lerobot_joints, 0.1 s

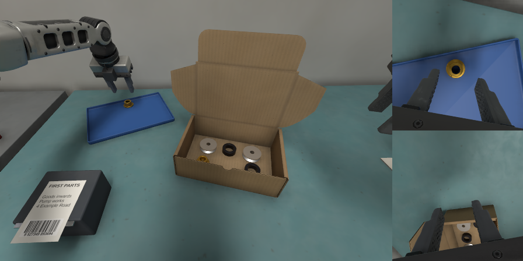R joints 113 56 -89 110 -80 99 -33, 426 -237 223, 17 -1 -98, -98 3 -17, 41. L joints 100 39 -116 48 103 -66 20, 636 400 83, 28 6 -96, 22 -98 0, 52. Torso joints 309. Base. Head 12 42. Camera 122 18 408, 72 16 -67, 21 -98 0
{"right_j1.pos": 112.7, "right_j2.pos": 55.6, "right_j3.pos": -89.2, "right_j4.pos": 109.7, "right_j5.pos": -79.6, "right_j6.pos": 98.6, "right_j7.pos": -33.3, "right_grip.pos": 37, "left_j1.pos": 100.5, "left_j2.pos": 39.0, "left_j3.pos": -115.6, "left_j4.pos": 47.9, "left_j5.pos": 103.1, "left_j6.pos": -65.7, "left_j7.pos": 20.1, "left_grip.pos": 47, "t1.pos": 308.5, "forward.pos": 0.0, "left.pos": 0.0, "turn_left.pos": 0.0, "pan.pos": 12.4, "tilt.pos": 42.1}

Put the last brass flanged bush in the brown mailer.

{"right_j1.pos": 112.6, "right_j2.pos": 55.8, "right_j3.pos": -89.3, "right_j4.pos": 109.8, "right_j5.pos": -79.7, "right_j6.pos": 98.5, "right_j7.pos": -33.3, "right_grip.pos": 37, "left_j1.pos": 97.8, "left_j2.pos": 38.8, "left_j3.pos": -115.5, "left_j4.pos": 47.8, "left_j5.pos": 101.9, "left_j6.pos": -62.2, "left_j7.pos": 21.5, "left_grip.pos": 47, "t1.pos": 309.6, "forward.pos": 0.0, "left.pos": 0.0, "turn_left.pos": 0.0, "pan.pos": 12.4, "tilt.pos": 42.1}
